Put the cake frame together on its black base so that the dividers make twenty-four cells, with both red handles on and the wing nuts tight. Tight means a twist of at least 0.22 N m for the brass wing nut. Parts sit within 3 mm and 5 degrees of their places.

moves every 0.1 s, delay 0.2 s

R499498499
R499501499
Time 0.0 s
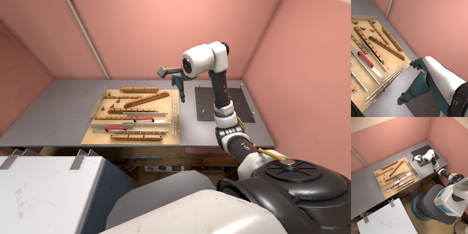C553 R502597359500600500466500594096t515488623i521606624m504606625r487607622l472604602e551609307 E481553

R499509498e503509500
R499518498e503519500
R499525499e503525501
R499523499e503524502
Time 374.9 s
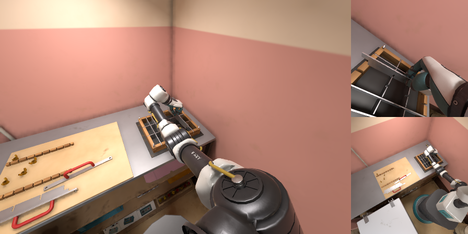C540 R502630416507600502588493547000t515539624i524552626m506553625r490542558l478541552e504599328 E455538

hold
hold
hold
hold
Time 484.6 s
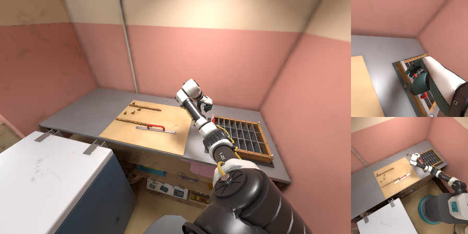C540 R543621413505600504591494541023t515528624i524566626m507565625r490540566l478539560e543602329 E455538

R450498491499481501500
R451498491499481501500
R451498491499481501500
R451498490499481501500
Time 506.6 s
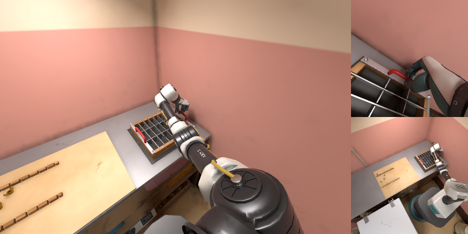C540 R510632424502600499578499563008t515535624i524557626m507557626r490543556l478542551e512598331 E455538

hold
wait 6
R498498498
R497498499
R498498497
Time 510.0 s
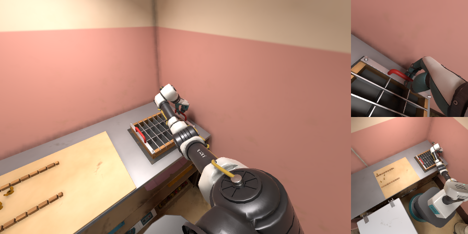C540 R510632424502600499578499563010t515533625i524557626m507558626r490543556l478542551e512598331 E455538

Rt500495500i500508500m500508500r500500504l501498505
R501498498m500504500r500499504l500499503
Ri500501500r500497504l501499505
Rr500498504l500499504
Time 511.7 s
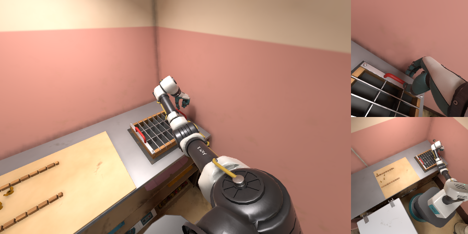C540 R510621424502600499578499563025t515527624i524567626m507567626r490540566l479539559e512595333 E455538

B501499521
R499498499 B501499529
R499498499 B501499535
B502498543
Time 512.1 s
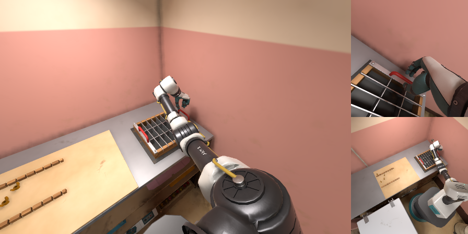C540 R510621424502600499578499563025t515527624i524567626m507567626r490540566l479539559e511595333 E455538

B502498549
B502498555
B502498560
B502498565
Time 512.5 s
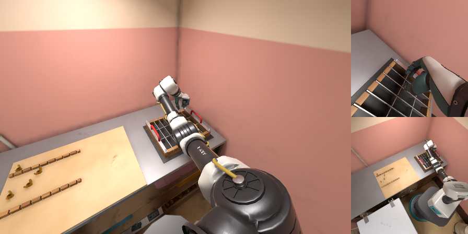C540 R510621424502600499578499563025t515527624i524567626m507567626r490540566l479539559e511594333 E455538

B502498570
B503497574
B503497577
B503497581
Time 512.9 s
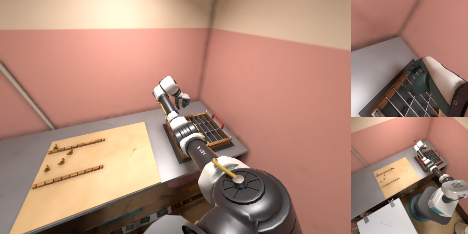C540 R510621424502600499578499563025t515527624i524567626m507567626r490540566l479539559e511594333 E455538

B503497584
B503497584
B503497585
B503497586
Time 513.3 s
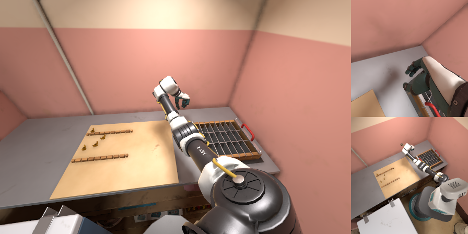C540 R510621424502600499578499563025t515527624i524567626m507567626r490540566l479539559e511594333 E455538

B503497585
B503497585
B503497583
B503497581
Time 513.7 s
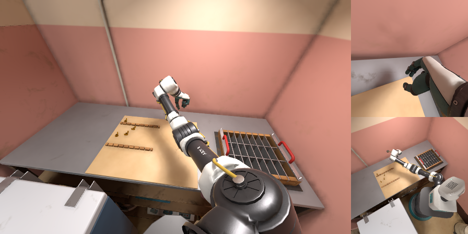C540 R510621424502600499578499563025t515527624i524567626m507567626r490540566l479539559e511594333 E455538

B503497577
B503497574
B503498570
B502498566
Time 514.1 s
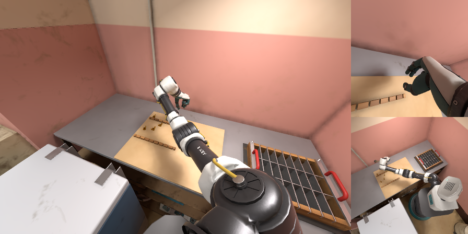C540 R510621424502600499578499563025t515527624i524567626m507567626r490540566l479539559e511594333 E455538

B502498561
B502498555
B502498548
B501498543
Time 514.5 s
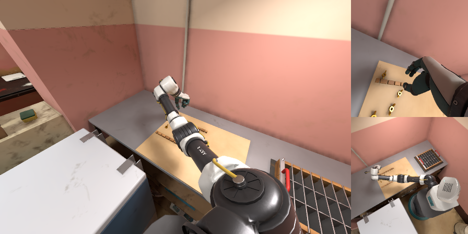C540 R510621423502600499578499563025t515527624i524567626m507567626r490540566l479539559e512594333 E455538

B501498536
B501499529
B501499521
B500500514
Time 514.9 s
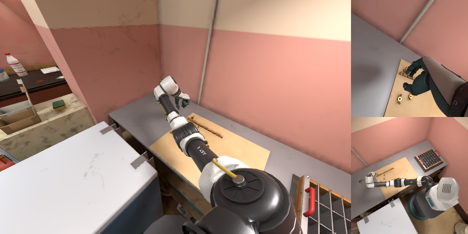C540 R510621424502600499578499563025t515527624i524567626m507567626r490540566l479539559e512594333 E455538

B500500507
hold
hold
hold
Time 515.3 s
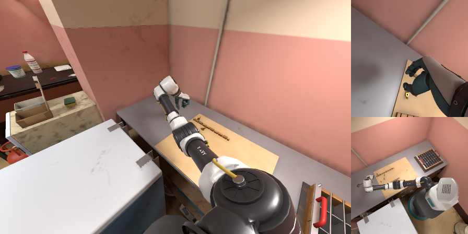C540 R510621423502600499578499563025t515527624i524567626m507567626r490540566l479539559e512594332 E455538

hold
hold
R508498499500492500500i500499500
R516498501500484500500
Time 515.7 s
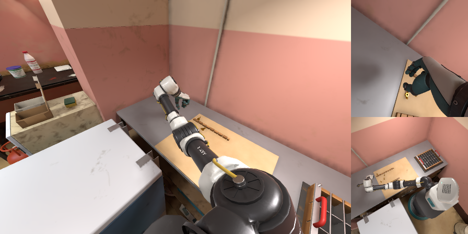C540 R510621424502600499578499563025t515527624i524567626m507567626r490540566l479539559e511594333 E455538

R522498502500480500500
R521497502500480501500
R520497502500480501500
R519497501501480501500
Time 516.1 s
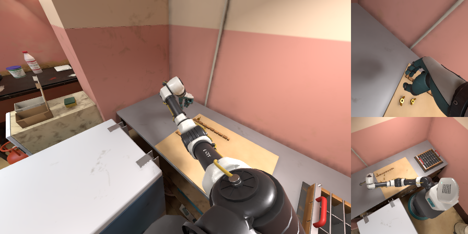C540 R516621425502600499563499578024t515527624i524566626m507567626r490540566l479539559e520598332 E455538

R519498502501480500500
R520498502500480500500
R520498502500481501500
R521497502500481501500
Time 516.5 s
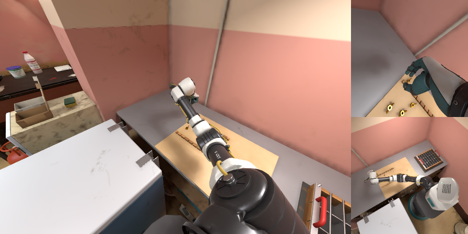C540 R524621426502600500539499592024t515527624i524566626m507567626r490540566l479539559e536600331 E455538

R520497502500480501500
R520497502500480500500
R520498501500480500500
R520498502500480501500
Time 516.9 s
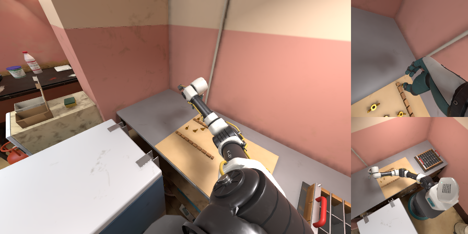C540 R532621428501600500511500599024t515527624i524566626m507567626r490540566l479539559e552596329 E455538

R520497502500480501500
R520498502500481501500
R520499502501481501500
R519503501500481501500
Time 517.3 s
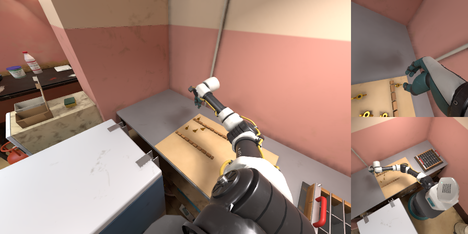C540 R540621429501600500483500598024t515527624i524566626m507567626r490540566l479539559e565588328 E455538

R516512501500483500500
R511523500500487500500
R506532499500492500500
R502534498
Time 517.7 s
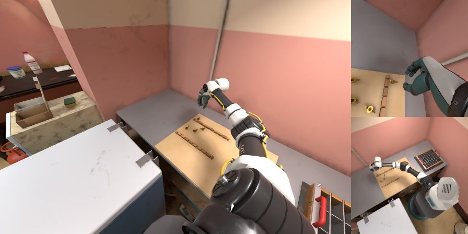C540 R548625431500600500459500591024t515527624i524566626m507567626r490540566l479539559e567583329 E455538

R500533498
R499530497
R499519497
R499506497
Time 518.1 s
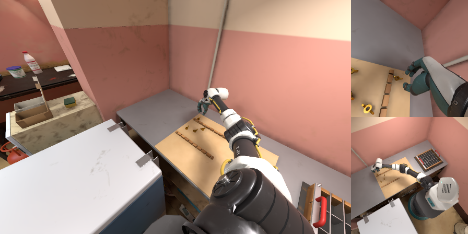C540 R549639431500600500455500589024t515527624i524566626m507567626r490540566l479539559e562587329 E455538

hold
hold
hold
hold
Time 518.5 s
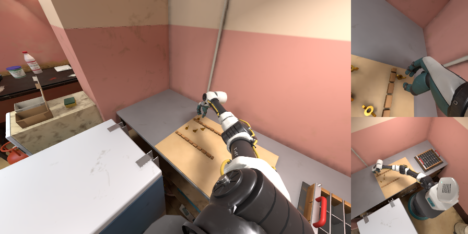C540 R549643431500600500455500589024t515527624i524566626m507567626r490540566l479539559e560590329 E455538

hold
hold
R500497497
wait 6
R495500498
R491503498
R488505499
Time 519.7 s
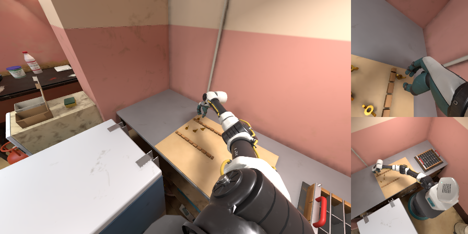C540 R549643431500600500455500589024t515527624i524566626m507567626r490540566l479539559e560590329 E455538

R489505499
R492502498
R497500498501500499500
R500503497
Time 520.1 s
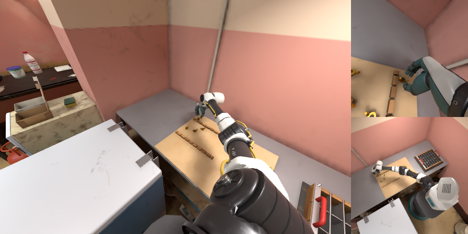C540 R545645431500600500455500589024t515527624i524566626m507567626r490540566l479539559e557592330 E455538

R500509497
R500511498
R500510498
R500506497
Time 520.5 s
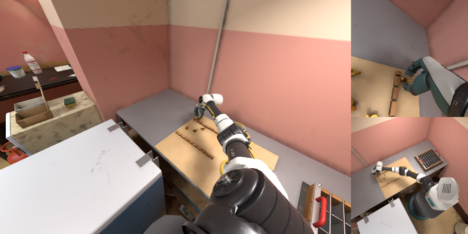C540 R544648431501600500455500589024t515527624i524566626m507567626r490540566l479539559e556593330 E455538

hold
hold
Rt500505500i500493500m500494500
hold
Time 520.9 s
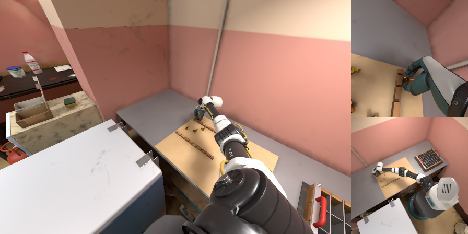C540 R545651431500600500455500589024t515527624i524566626m507566626r490540566l479539559e554594330 E455538

Rt500505500i500492499m500494499
Rt500505500i500493499m500494499
Rt500505500i500494500m500494500
R499498498t500501500i499499500m500499500
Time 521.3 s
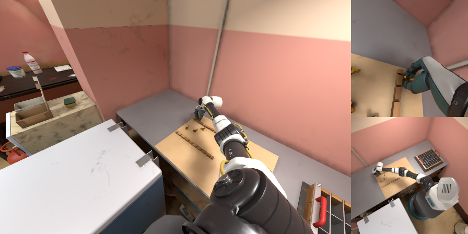C540 R545651431500600500455500589012t515532625i524558626m507560625r490540566l479539559e554594330 E455538

Rt500505498i499498498m499499498r500501499
Rt501511497i499497498m499497498r500500497l500500498
Rt502513496i499495498m500495498
Rm500495498r500500497l501500497
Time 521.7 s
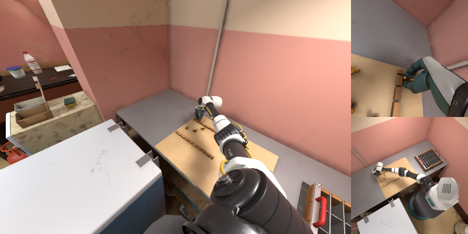C540 R544651431500600500455500589010t515533625i524557625m506558625r490540566l479539559e554593330 E455538

Ri498493498m500494497r500500497
Rt501511497r500500497l501500498
Rr500500497l500500498
hold
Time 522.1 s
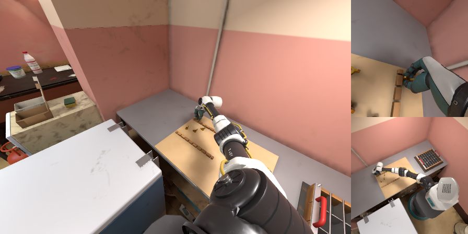C540 R544651431501600500455500589009t515534624i524557626m506558625r490540562l479540556e554594330 E455538

R500494497r500500497l500500498
R500487497
R500476497t501512496r500501498l500501498
R500467497
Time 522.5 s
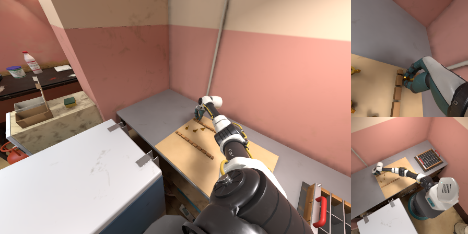C540 R545650431501600500455500589009t515534624i523556626m506558625r491540559l479540554e554593330 E455538

R500460497
R499455498m499495498r499501499l500501499
R499453498
R499451498
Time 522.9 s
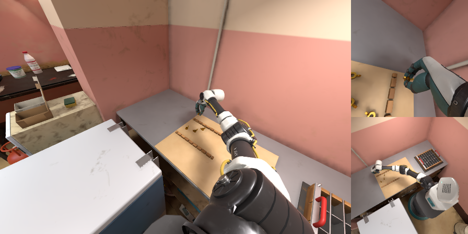C540 R544637431501600501455500589009t515534624i523556626m506558625r491541557l479541552e560590329 E455538

R500462497t501509497i499494498r500502499
R500479497t500508498i500495498m500496499
R500494497
hold
